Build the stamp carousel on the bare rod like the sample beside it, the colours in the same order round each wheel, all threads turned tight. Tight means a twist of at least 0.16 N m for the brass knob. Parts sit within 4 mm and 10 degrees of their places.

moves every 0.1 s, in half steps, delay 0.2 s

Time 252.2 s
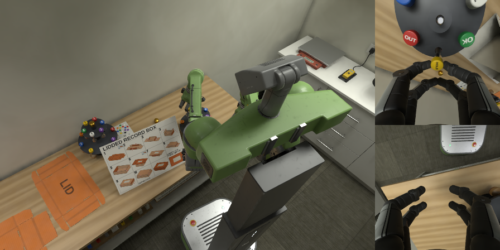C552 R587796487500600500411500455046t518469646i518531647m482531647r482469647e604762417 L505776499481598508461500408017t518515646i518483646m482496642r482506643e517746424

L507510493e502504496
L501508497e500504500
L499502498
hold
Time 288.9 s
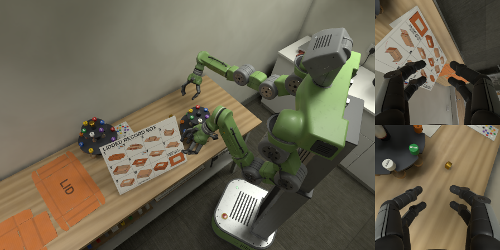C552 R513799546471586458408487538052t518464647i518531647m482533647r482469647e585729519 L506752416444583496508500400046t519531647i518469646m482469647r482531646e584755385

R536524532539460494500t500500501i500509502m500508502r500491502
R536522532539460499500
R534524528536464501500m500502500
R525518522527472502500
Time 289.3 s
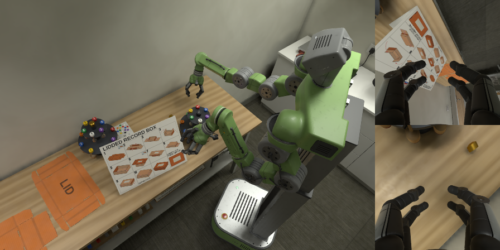C552 R520805554486597478401487505045t518468647i518529646m482529647r482471646e585734516 L506752415444583496508500400046t519531647i518469646m482469647r482531646e584755385

R517510515520482502500
R510504508511490503500
R504502500
hold
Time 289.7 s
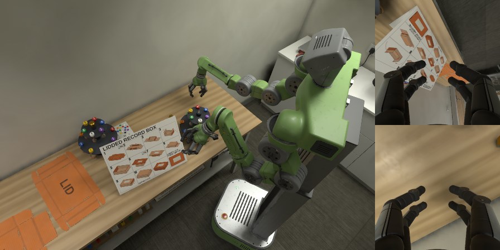C552 R526809560488599497403488480046t518469647i518531646m482531647r482469647e591744510 L506752415444583496508500400046t519531647i518469646m482469647r482531646e584755385

hold
hold
B500500508
B499501524
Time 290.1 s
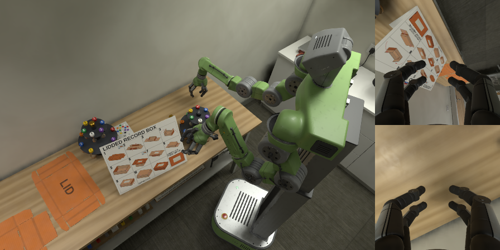C552 R526809560487599497403487479046t518469647i518531646m482531647r482469647e591744510 L506752415444583496508500400046t519531647i518469646m482469647r482531646e584755385

B499503543
B498504556
B498504564
B498504566
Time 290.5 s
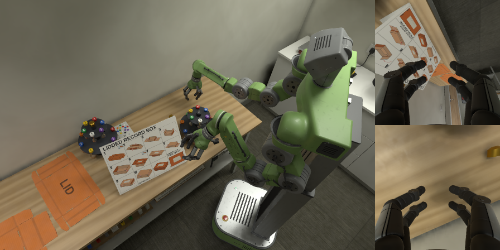C552 R511810547488599495406487469046t518469647i518531646m482531647r482469647e581744504 L507752401445583489519500402046t519531647i518469646m482469647r482531646e587755379

B498504563
B498503553
B499502538
R504498502500500500500 B500501519
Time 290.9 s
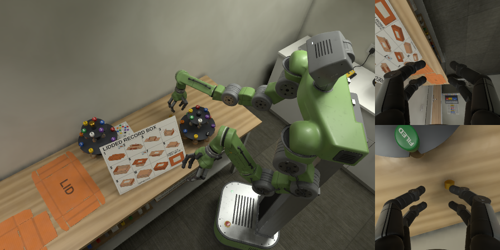C552 R491809524489599494412487454046t518469647i518531646m482531647r482469647e569744494 L510752379448583481535500406046t519531647i518469646m482469647r482531646e593755372

hold
hold
hold
hold
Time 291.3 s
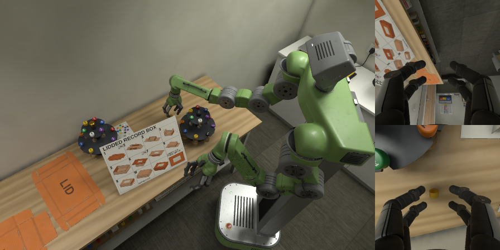C552 R485809516489599494415488450046t518469647i518531646m482531647r482469647e563744489 L512752372449583478540500408046t519531647i518469646m482469647r482531646e596755369

hold
R503508498502500499500t500502500i500499500m500499500r500501500
R503520498504498495500t500503499i500497499m500496499r500503499
R502536499505498492500t500510498i500487497m500486497r500513497
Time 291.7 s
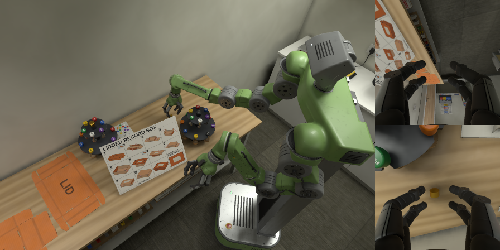C552 R486809517489599493414487450046t518469647i518531646m482531647r482469647e563744489 L512752373449583478540500408046t519531647i518469646m482469647r482531646e596755369

R502546499506498491500t500502500i500498500m500497500r500503500
R503550498t500507498i500490498m500490498r500510498
R502542499503500498500t500496501i500505502m500505502r500495502
R502530499
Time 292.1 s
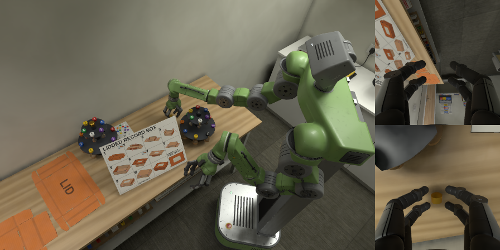C552 R486818517495600497415494448033t518475646i518524645m482523646r482476645e560743489 L512752373449583478540500408046t519531647i518469646m482469647r482531646e596755369

R503518498m500507501
R503508498
Rr500499500
hold
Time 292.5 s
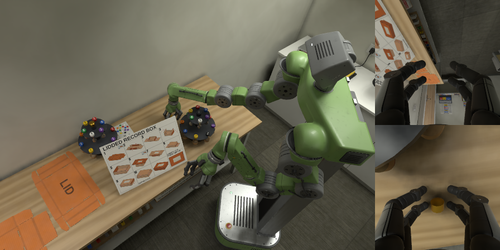C552 R486824517496600498414495448040t518472647i518528647m482527647r482472647e558743489 L512752373449583478540500408046t519531647i518469646m482469647r482531646e596755369

hold
Rt500506500i500494500m500495500r500506500
Rt500511500i500488500m500489500r500512500
Rt500512500i500488500m500488500r500513500
Rt500511500i500489500m500488500r500511500
Rt500505500i500494500m500501500r500500499
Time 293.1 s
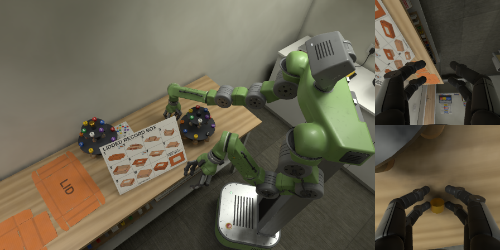C552 R486824517495600498414495448024t518480647i518520647m482521647r482479647e558743489 L512752373449583478540500408046t519531647i518469646m482469647r482531646e596755369

R502496499t500502499i500496498m500494498r500508497
R504492502500506500500t500508496i500487494m500482493r500520492
R507486507500516500500t500515492i500478488m500471487r500530487
R514482515501530497500t500521488i500471481m500461478r500539477
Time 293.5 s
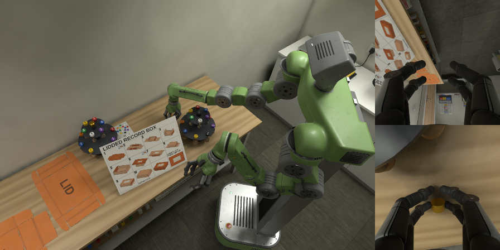C552 R486824517496600498414495450004t518490645i518509645m482520647r482481647e558743489 L512752373449583478540500408046t519531647i518469646m482469647r482531646e596755369

R518482522501544497500t500514491i500479487m500464481r500536480
R523486528498556497500t500507496i500489494m500474488r500527487
R527494532492564495500t500499500i500499500m500483494r500517494
R530494536482566495500t500493502i500509503m500493498r500507498
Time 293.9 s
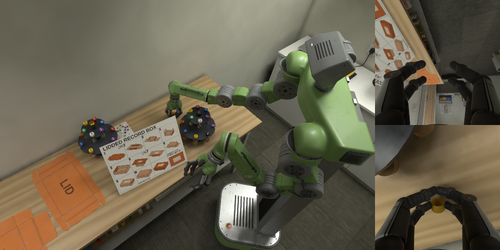C552 R489821521497600498403497478000t518493643i518504642m482520647r482482647e560743491 L512752373449583478540500408046t519531647i518469646m482469647r482531646e596755369

R533494538476564496500i500509503m500493498
R536492539472562501500t500501500i500500499m500486496r500515495
R541492536469562507500t500515493i500480490m500469486r500531485
R546494532468560513500t500524486i500467478m500456474r500544472
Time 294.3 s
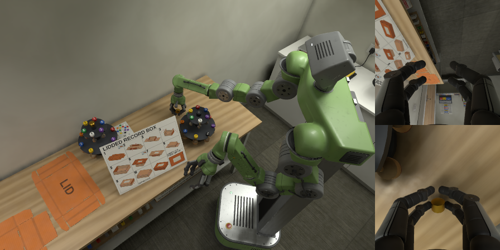C552 R495821528497599487402499519008t518487645i518511644m482520647r482481647e561739497 L512752373449583478540500408046t519531647i518469646m482469647r482531646e596755369

R550494530468558517500t500520487m500456473r500545471e568536521
R550494527469556522500t500514492i500481488m500463480r500538479
R553496524469554526500t500507496i500490495m500471487r500529486
R556496522471550530500t500500499i500499500m500481493r500520492
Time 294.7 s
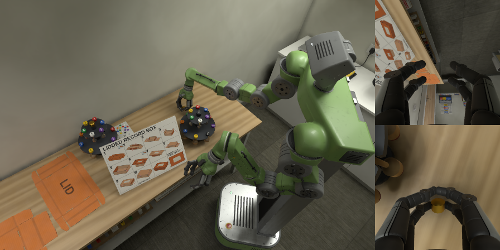C552 R503819535477592470420499559000t518494642i518503641m482519647r482482647e572743504 L512752373449583478540500408046t519531647i518469646m482469647r482531646e596755369

R558496518474548533500t500493502i500508504m500491497r500510497
R560496512476546537500t500492503i500511504m500493498r500507498
R560498509477544538500t500495502i500509503m500493498
R557504504481536538500t500509496i500489494m500477491r500523490
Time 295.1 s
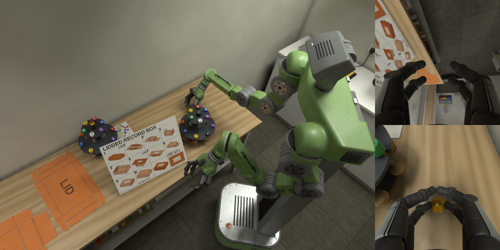C552 R514818539445577466447499585003t518489644i518507643m482520647r482481647e591753501 L512752373449583478540500408046t519531647i518469646m482469647r482531646e596755369

R550508501486528537500t500522489i500471483m500462480r500538479
R542512499490520532500t500525485i500466477m500455472r500545471
R532512499493514523500t500516490i500477485m500459476r500541475
R518510498496506512500t500510494i500486492m500467483r500534482
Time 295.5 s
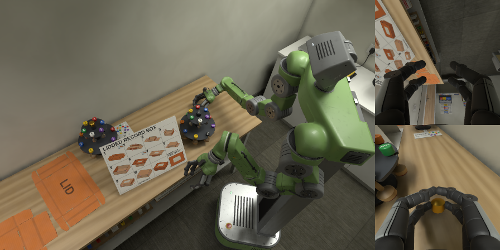C552 R525819541420554475470500595000t518493642i518504640m482519647r482482647e606761491 L512752373449583478540500408046t519531647i518469646m482469647r482531646e596755369

R506506499t500503498i500495498m500476490r500525489
R502502499t500496501i500504502m500486495r500515494
Rt500491503i500512505m500494498r500507498
Rm500493498
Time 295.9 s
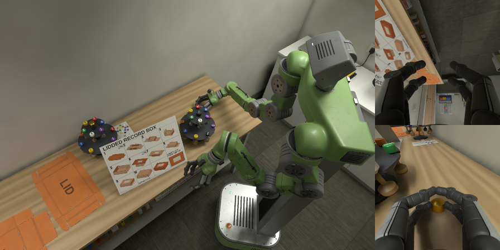C552 R527821541415547477474500596000t518492642i518504641m482520647r482482647e609764489 L512752373449583478540500408046t519531647i518469646m482469647r482531646e596755369

Rt500506497i500492496m500477491r500523490
Rt500521489i500472483m500462480r500538479
Rt500525486i500466477m500455473r500545472
Rt500515492i500479486m500460477r500541476
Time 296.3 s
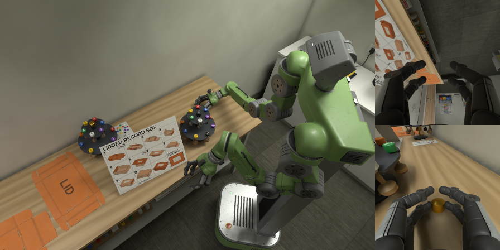C552 R528821541415547477474500596000t518493641i518504640m482520647r482482647e609764489 L512752373449583478540500408046t519531647i518469646m482469647r482531646e596755369

Rt500508496i500487493m500468484r500532483
Rt500502499i500496499m500477491r500523490
Rt500495502i500506503m500486496r500514495
Rt500491503i500512505m500493498r500507498
Rm500493498
Rt500504498i500494497m500480492r500520492
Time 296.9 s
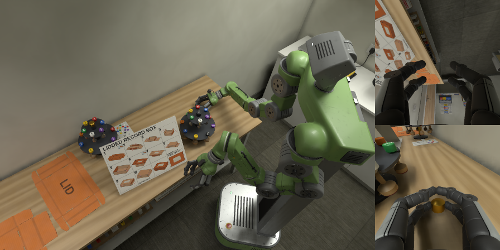C552 R527821541415547477473500596000t518491642i518505641m482520647r482482647e609764489 L512752373449583478540500408046t519531647i518469646m482469647r482531646e596755369

Rt500519491i500474485m500465482r500535481
Rt500526486i500465476m500455472r500545471
Rt500519489i500475482m500456473r500544472
Rt500512494i500484490m500464481r500536480
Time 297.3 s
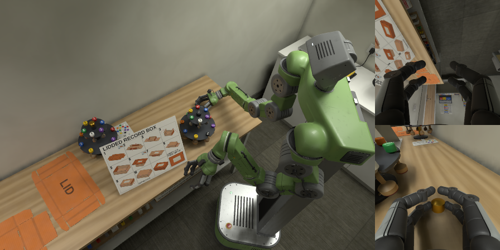C552 R528821541415547477474500596000t518492641i518504641m482520647r482482647e609764489 L512752373449583478540500408046t519531647i518469646m482469647r482531646e596755369

Rt500505497i500491496m500471487r500529487
Rt500501498i500496498m500475489r500524489
Rt500489502i500511503m500490496r500509496
Rt500476504i500527506m500506499r500492499
Rt500476505i500530506m500511500r500488500
Ri500520503m500512500r500487500
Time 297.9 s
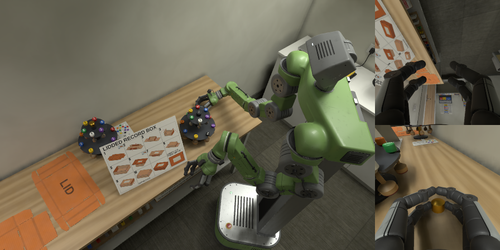C552 R527821541415547477474500596000t518489642i518505641m482520647r482481647e609764489 L512752373449583478540500408046t519531647i518469646m482469647r482531646e596755369

Rt500495501m500508501
Rt500499500i500502500m500503500r500497500
Rt500501500
Ri500499500r500501500
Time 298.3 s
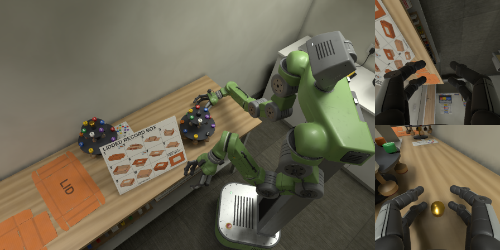C552 R528821541415547477474500596051t518466647i518533647m482531646r482469646e609764489 L512752373449583478540500408046t519531647i518469646m482469647r482531646e596755369

Rt500502500
hold
Ri500499500
hold
R506494499t500501500i500499500
R512486500i500499500
R517470501502496499500
R520456502502490499500
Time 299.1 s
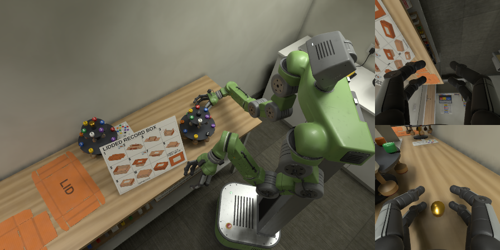C552 R528821541415547477474500596048t518468647i518532647m482531646r482469646e609764489 L512752373449583478540500408046t519531647i518469646m482469647r482531646e596755369

R511450495501476494500
R497450488504460491500
R483452480507446489500
R474456474509438487500
